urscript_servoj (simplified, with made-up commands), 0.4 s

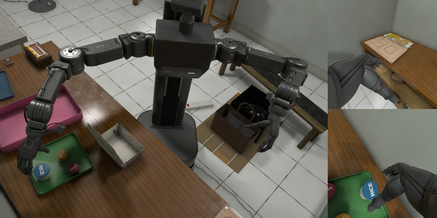R joints 96 63 -92 62 76 -59 25, 621 -534 104, 0 0 -100, 92 -39 0, 81, tips 13 -10 103, 18 89 104, 3 90 105, -11 90 102, -24 88 86. L joints 88 74 -71 111 89 -59 74, 534 252 200, 9 -68 -73, -94 -29 16, 81, tips 13 10 103, 18 -89 104, 3 -90 105, -11 -90 102, -24 -88 86. Torso joints 605. Base. Camera 1089 -156 994, -64 7 -76, 0 100 9
right: servoj([1.6781, 1.1042, -1.6118, 1.0785, 1.3324, -1.0381, 0.4385])
right: rq_move(0)
right: set_thumb([0.013, -0.010, 0.103])
right: set_index([0.018, 0.089, 0.104])
right: set_middle([0.003, 0.090, 0.105])
right: set_ring([-0.011, 0.090, 0.102])
right: set_little([-0.024, 0.088, 0.086])
left: servoj([1.5386, 1.2936, -1.2346, 1.9331, 1.5585, -1.0355, 1.2830])
left: rq_move(0)
left: set_thumb([0.013, 0.010, 0.103])
left: set_index([0.018, -0.089, 0.104])
left: set_middle([0.003, -0.090, 0.105])
left: set_ring([-0.011, -0.090, 0.102])
left: set_little([-0.024, -0.088, 0.086])
set_torso([0.605])
set_base([0.000, 0.000, 0.0000])

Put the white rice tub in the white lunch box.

right: servoj([1.6044, 1.0958, -1.6153, 1.0616, 1.3296, -0.9623, 0.4518])
right: rq_move(17)
right: set_thumb([0.013, -0.004, 0.104])
right: set_index([0.018, 0.081, 0.105])
right: set_middle([0.003, 0.083, 0.105])
right: set_ring([-0.010, 0.083, 0.102])
right: set_little([-0.024, 0.083, 0.089])
set_base([0.000, 0.000, 0.0003])
